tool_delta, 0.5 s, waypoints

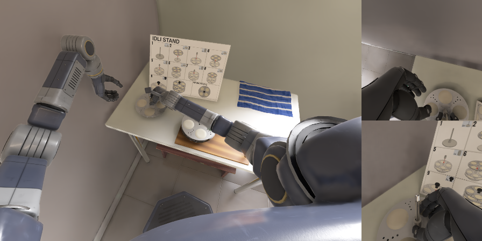R -157 649 538, -58 81 8, 5 -6 100, 26, tips 15 26 124, 21 68 125, 4 67 125, -13 68 122, -27 69 110. L -283 505 482, 52 76 39, 67 -64 37, 26, tips 15 -26 125, 21 -68 125, 4 -67 125, -13 -68 121, -28 -70 109. Base. Camera 710, 0 85 53, 100 0 0

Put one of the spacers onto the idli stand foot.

R534502454506492504492t500505500i500496500m500494500r500493500l500495500 L500500500500500500499t500500500i500500500m500500500r500501501l500500500 B500500500
